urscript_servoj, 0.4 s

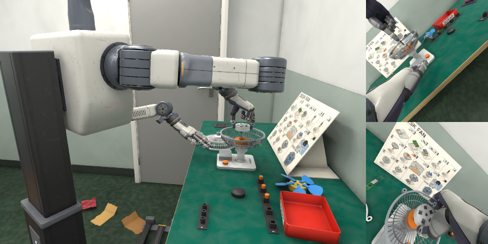R joints 84 43 -95 102 52 -100 117, 574 -258 1044, -1 0 -100, 53 -85 0, 36, tips 15 11 124, 15 80 125, 6 45 63, -10 43 55, -22 42 51. L joints 33 20 -54 99 48 -61 -15, 475 -44 907, 3 -8 -100, -37 93 -9, 29, tips 56 -104 74, 26 -141 100, 4 -153 102, -18 -145 97, -40 -122 85. Torso joints 810. Base. Camera -334 -716 1356, 72 63 -29, 65 -76 -1
servoj([1.4736, 0.7474, -1.6545, 1.7839, 0.9035, -1.7511, 2.0418]) # right
rq_move(158) # right
set_thumb([0.015, 0.011, 0.124]) # right
set_index([0.015, 0.080, 0.125]) # right
set_middle([0.006, 0.045, 0.063]) # right
set_ring([-0.010, 0.043, 0.055]) # right
set_little([-0.022, 0.042, 0.051]) # right
servoj([0.5687, 0.3557, -0.9474, 1.7286, 0.8463, -1.0581, -0.2568]) # left
rq_move(179) # left
set_thumb([0.056, -0.104, 0.074]) # left
set_index([0.026, -0.141, 0.100]) # left
set_middle([0.004, -0.153, 0.102]) # left
set_ring([-0.018, -0.145, 0.097]) # left
set_little([-0.040, -0.122, 0.085]) # left
set_torso([0.810])
set_base([0.000, 0.000, 0.0000])

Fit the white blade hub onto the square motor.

servoj([1.4626, 0.7441, -1.6579, 1.7784, 0.8940, -1.7436, 2.0464]) # right
rq_move(200) # right
set_thumb([0.017, 0.030, 0.122]) # right
set_index([0.016, 0.063, 0.123]) # right
set_ring([-0.010, 0.044, 0.055]) # right
set_little([-0.021, 0.041, 0.052]) # right
rq_move(178) # left
set_thumb([0.056, -0.104, 0.075]) # left
set_index([0.026, -0.144, 0.096]) # left
set_middle([0.004, -0.154, 0.102]) # left
set_little([-0.040, -0.123, 0.085]) # left
set_base([0.000, 0.000, -0.0001])
